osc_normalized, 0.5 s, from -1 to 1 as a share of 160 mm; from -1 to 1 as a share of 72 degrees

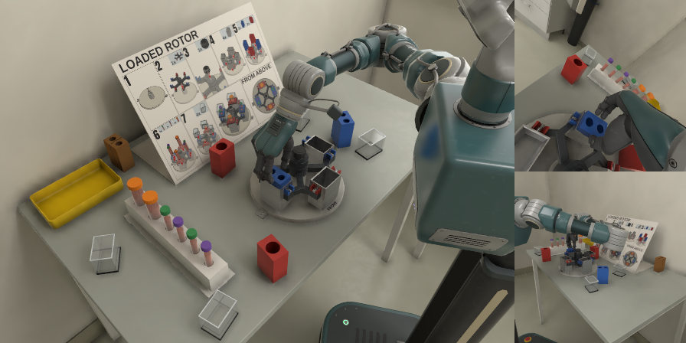R 383 -122 898, 0 -1 -100, 51 86 -1, 39, tips 15 18 124, 23 72 126, 6 72 126, -10 42 56, -22 41 51. Base. Camera 263 551 1583, 17 -69 -71, -97 -23 -1

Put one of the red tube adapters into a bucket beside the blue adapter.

[0.518, -0.299, 0.111, 0.002, 0.000, 0.052, -0.56, -0.001, -0.108, 0.000, 0.001, 0.125, 0.001, 0.000, 0.122, 0.001, 0.001, -0.016, 0.042, 0.000, -0.006, 0.041, 0.000, 0.000, 0.000]
